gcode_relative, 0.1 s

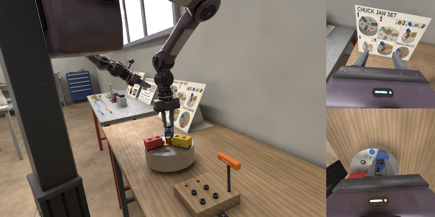R 382 24 922, 0 0 -100, 92 -39 0, 22. L 540 374 1061, 81 -15 -57, -18 -98 0, 70. Base. Camera -198 -628 1232, 63 73 -26, 74 -67 -10

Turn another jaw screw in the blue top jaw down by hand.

T1 G91 G1 X0.4 Y0.0 Z-0.2 A-0.1 B0.0 C12.4 S22.4
